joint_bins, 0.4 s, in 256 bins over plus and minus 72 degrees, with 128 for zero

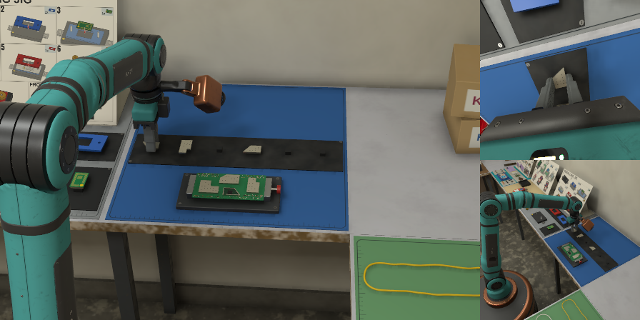R joints 15 8 103 0 69 85, 698 -168 21, 0 0 -100, 98 -17 0, 23. Camera -730 -275 1056, 79 -5 -61, -8 -100 -2

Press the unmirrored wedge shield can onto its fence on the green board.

129 126 126 128 132 114 28
